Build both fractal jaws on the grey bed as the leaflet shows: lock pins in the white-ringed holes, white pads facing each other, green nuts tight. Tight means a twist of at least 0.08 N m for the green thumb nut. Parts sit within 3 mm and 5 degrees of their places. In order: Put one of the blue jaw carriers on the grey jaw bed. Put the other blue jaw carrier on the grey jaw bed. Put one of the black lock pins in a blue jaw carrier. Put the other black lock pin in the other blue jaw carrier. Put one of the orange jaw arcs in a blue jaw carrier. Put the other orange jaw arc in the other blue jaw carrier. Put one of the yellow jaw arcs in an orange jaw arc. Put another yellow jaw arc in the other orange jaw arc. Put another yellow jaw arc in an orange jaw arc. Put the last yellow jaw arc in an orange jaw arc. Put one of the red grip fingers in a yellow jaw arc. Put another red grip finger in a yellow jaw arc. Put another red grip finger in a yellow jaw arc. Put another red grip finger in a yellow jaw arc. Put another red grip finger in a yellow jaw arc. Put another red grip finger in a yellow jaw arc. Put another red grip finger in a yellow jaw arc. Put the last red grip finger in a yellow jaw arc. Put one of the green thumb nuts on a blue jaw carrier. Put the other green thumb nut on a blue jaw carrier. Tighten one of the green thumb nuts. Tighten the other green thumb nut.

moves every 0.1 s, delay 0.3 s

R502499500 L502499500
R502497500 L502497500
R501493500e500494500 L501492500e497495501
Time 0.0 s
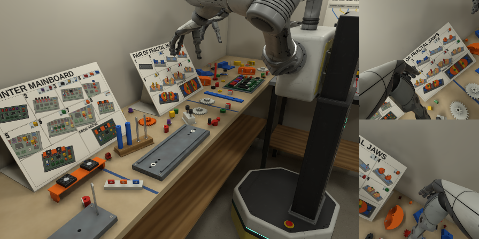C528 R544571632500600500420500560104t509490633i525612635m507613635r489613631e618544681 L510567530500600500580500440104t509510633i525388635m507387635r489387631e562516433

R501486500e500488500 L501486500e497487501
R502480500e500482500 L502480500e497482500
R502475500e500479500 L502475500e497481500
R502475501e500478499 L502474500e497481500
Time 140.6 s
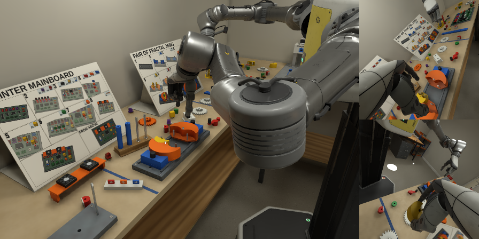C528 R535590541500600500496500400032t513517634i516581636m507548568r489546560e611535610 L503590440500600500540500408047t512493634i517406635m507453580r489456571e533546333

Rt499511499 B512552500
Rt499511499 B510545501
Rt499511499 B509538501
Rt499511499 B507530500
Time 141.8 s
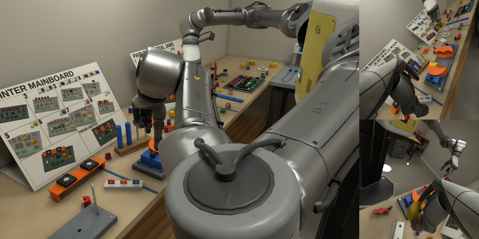C528 R516589501500600500497500400032t513517634i516581636m507548568r489546560e590535566 L485590400500600500540500408047t512493634i517406635m507453580r489456571e514546289

Rt499511499
Rt499511498
Rt499511498
Rt498511498
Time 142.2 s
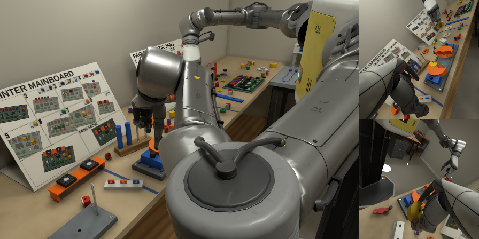C528 R516590501500600500497500400032t513517634i516581636m507548568r489546560e590535567 L485590400500600500540500408047t512493634i517406635m507453580r489456571e514546290

Rt498511499
R499503488500492500500t498511499
R496509470500480500500t498511499
R493513456500471499500t498512498
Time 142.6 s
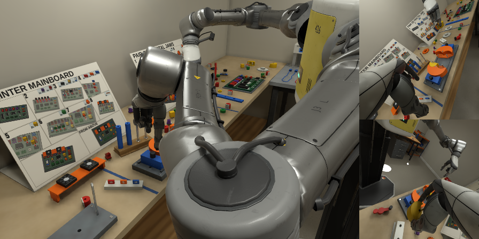C528 R516590501500600500497500400032t513517634i516581636m507548568r489546560e590535567 L485590400500600500540500408047t512493634i517406635m507453580r489456571e514546290

R492515450500467499500t498512498
R492515448501465500500t498511498
R493515448501465500500t498511499
R494515450501466500500t498511499
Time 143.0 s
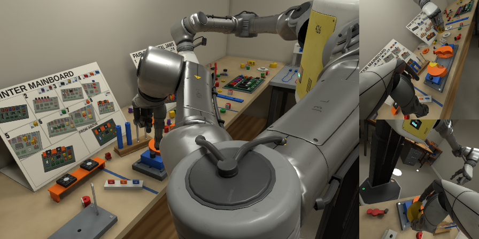C528 R514594488501600500527500404032t513517634i516581636m507548568r489546560e577544563 L485590400500600500540500408047t512493634i517406635m507453580r489456571e514546290

R494516452500468499500t498511499
R495517461500474500500t498511498
R497518473500482500500t498511498
R499516486500490500500t498511498
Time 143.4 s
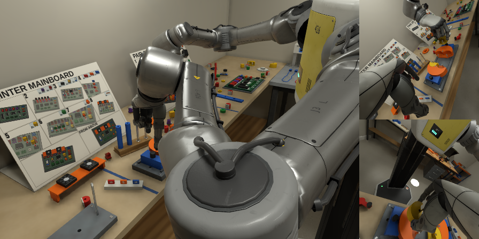C528 R511601467501600501570500429032t513517634i516581636m507548568r489546560e551556547 L485590400500600500540500408047t512493634i517406635m507453580r489456571e514546290

R500512494500495501500t498511499
R501509498t498511499
R502507500t498511499
R501505501t498511498
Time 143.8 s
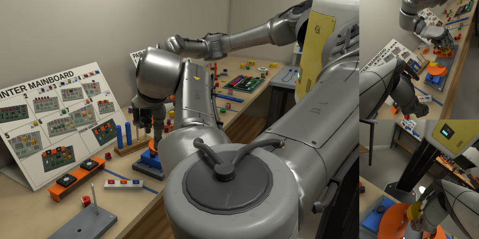C528 R509608457502600502585499447032t513517634i516581636m507548568r489546560e539562533 L485590399500600500540500408047t512493634i517406635m507453580r489456571e514546290

Rt498511498
R501501500t498511498
Rt498511499
Rt498511499
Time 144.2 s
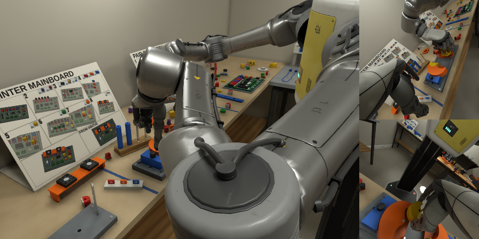C528 R509611456501600502585500448032t513517634i516581636m507548568r489546560e539564532 L485590399500600500540500408047t512493634i517406635m507453580r489456571e514546290

Rt498511499
Rt498511499
R501500501t498511498
R501501502499498499500t498511498
R502501503t498511498
R502501502t498511499
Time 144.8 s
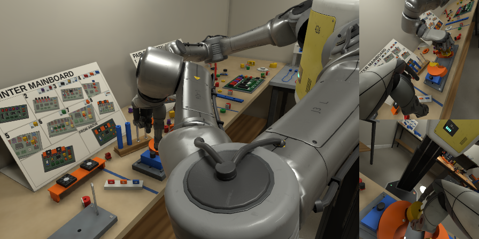C528 R509612456501600502585500448032t513517634i516581636m507548568r489546560e539564532 L485590399500600500540500408047t512493634i517406635m507453580r489456571e514546290

R501501501t498511499
Rt498511499
Rt498511498
Rt498511498
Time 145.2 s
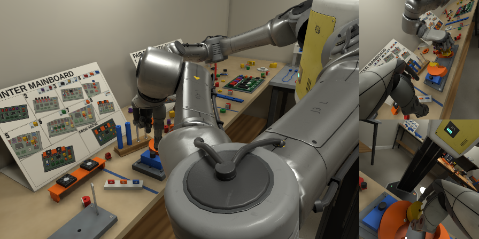C528 R509612457502600501586499449032t513517634i516581636m507548568r489546560e539564532 L485590399500600500540500408047t512493634i517406635m507453580r489456571e514546290

Rt498511498
R501500500500500501500t498511499
R501501500t498511499
R502502500500500501500t498511499e499498500
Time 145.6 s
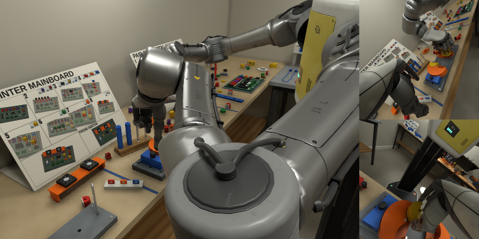C528 R509613457502600501586499449032t513517634i516581636m507548568r489546560e539564532 L485590399500600500540500408047t512493634i517406635m507453580r489456571e514546290

R501502500500500501500t498511499
R501502500t498511498
R501503500t498511498
Rt498511498
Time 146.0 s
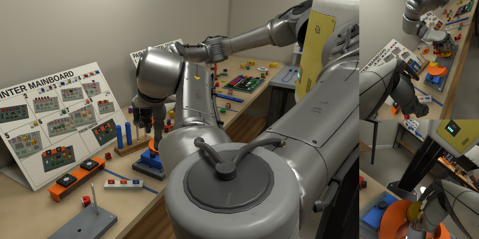C528 R509613457501600501586500449032t513517634i516581636m507548568r489546560e539564533 L485590399500600500540500408047t512493634i517406635m507453580r489456571e514546290

Rt498511499
Rt498511499
Rt498511499
Rt498511498
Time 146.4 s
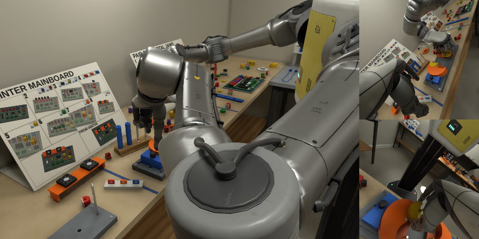C528 R509614457501600501586500449032t513517634i516581636m507548568r489546560e540564533 L485590399500600500540500408047t512493634i517406635m507453580r489456571e514546290

R501503501t498511498
R501508501499500500500t498511498
R500512500t498511499
R500512500498500500500t498511499
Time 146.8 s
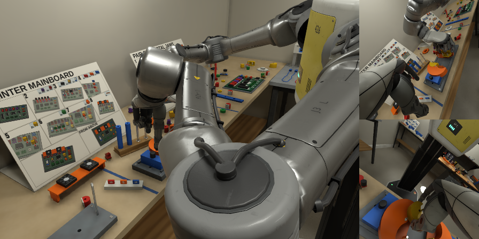C528 R509614457501600501586500449032t513517634i516581636m507548568r489546560e540564533 L485590399500600500540500408047t512493634i517406635m507453580r489456571e514546290

R501509500t498511499
R501504501t498511499
Rt499505499i501495499
Rt500499500i500500501
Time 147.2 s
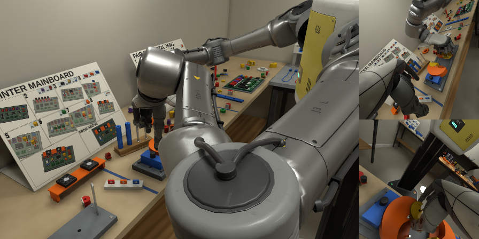C528 R509619457501600499586499449032t513517634i516581636m507548568r489546560e541567532 L485590399500600500540500408047t512493634i517406635m507453580r489456571e514546290

Ri500501500
Rt500499500
Ri500501499
Rt500498500i500501500
Rt499495500i500506500m500500501r500500501
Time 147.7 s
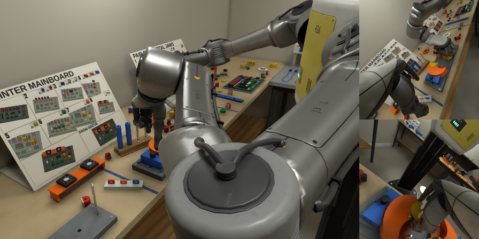C528 R509620457501600499586499449034t513515634i516583636m507548568r489546560e541568532 L485590399500600500540500408047t512493634i517406635m507453580r489456571e514546290

Rt499495500i500507500m500499506r500498505
Rt500497500m500498508r500497507
Rt500501500m500499508r500498507
R501498500t500501500m500500506r500499506
R501496500
R501491500r500500502
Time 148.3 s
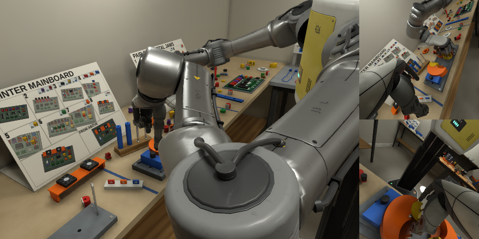C528 R509620457501600499586499449042t512510634i516590636m507547573r489544565e541568532 L485590399500600500540500408047t512493634i517406635m507453580r489456571e514546290

R501485500m499500501
R501477504500505500500
R501469510500511500500m500500501
R500469518500520500500
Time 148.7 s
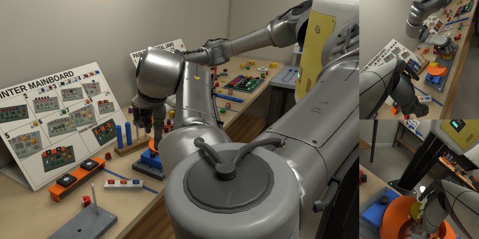C528 R509618457501600499586499449041t512511634i516590636m507547579r489543571e541567532 L485590399500600500540500408047t512493634i517406635m507453580r489456571e514546290

R499476524500528500500
R500484528500533500500
R500487529500535500500
R499488529500535500500
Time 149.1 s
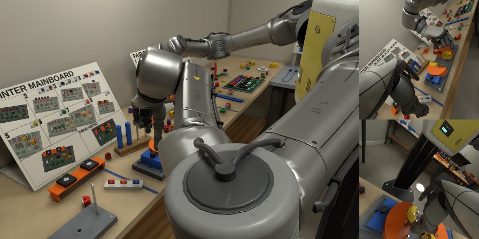C528 R509607460500600499577500437041t512511634i516590636m507547580r489543571e544561539 L485590399500600500540500408047t512493634i517406635m507453580r489456571e514546290

R499488529500534500500
R499488528500534500500
R499488528500534500500
R499487528500534501500e540479520
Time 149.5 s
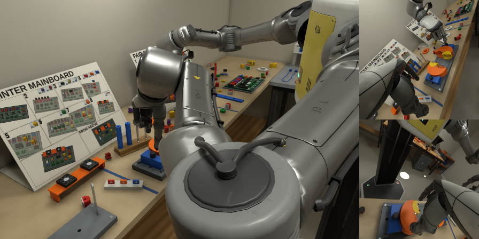C528 R508601472500600500538500407041t512511634i516590636m507547580r489543571e560556552 L485590400500600500540500408047t512493634i517406635m507453580r489456571e514546289

R500487529500534501500
R499487528500535501500
R499488528500535500500
R499489526500533500500
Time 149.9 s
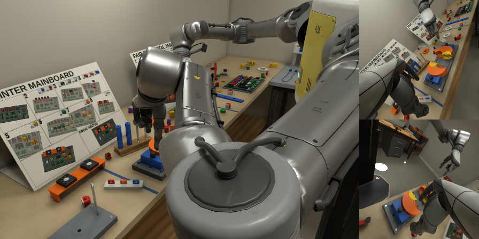C528 R507596484500600500489500401041t512511634i516590636m507547580r489543571e577549561 L485590400500600500540500408047t512493634i517406635m507453580r489456571e514546290

R500490525500530500500
R500492518500522501500
R501496507500510501500
hold
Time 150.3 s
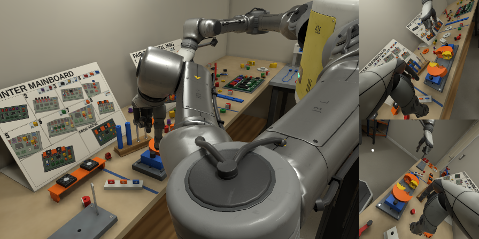C528 R506591496500600500442500418041t512511634i516590636m507547580r489543571e592540566 L485590400500600500540500408047t512493634i517406635m507453580r489456571e514546290

hold
hold
R501499500 B500498497
B501494489
